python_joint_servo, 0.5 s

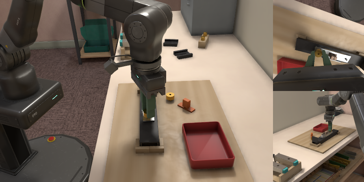R joints 8 50 52 0 78 130, 686 -149 72, 0 0 -100, -68 73 0, 24. Torso joints 344. Camera 889 -666 482, -35 77 -53, 92 38 -6
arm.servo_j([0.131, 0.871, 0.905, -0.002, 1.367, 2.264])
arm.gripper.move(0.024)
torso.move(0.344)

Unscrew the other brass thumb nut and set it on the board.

arm.servo_j([0.131, 0.870, 0.907, -0.004, 1.367, 1.742])
arm.gripper.move(0.000)
